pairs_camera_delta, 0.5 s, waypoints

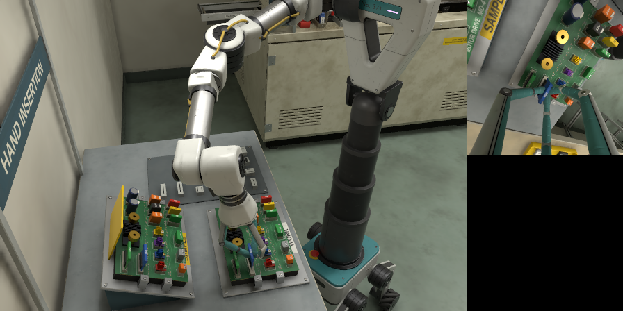R 41 235 1030, 20 73 65, 96 -27 1, 1, tips 0 -6 197, 4 7 195, -4 7 195. Base. Camera 892, -1 -79 -61

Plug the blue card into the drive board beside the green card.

position x=+0 y=-2 z=+0 rotation rx=-2.0 ry=+0.4 rz=-0.5 grip=+19 thumb thumb_x=+0 thumb_y=+23 thumb_z=-10 index index_x=-16 index_y=-19 index_z=-10 middle middle_x=+16 middle_y=-19 middle_z=-10 | base forward=+0 left=+0 turn_left=+0.0
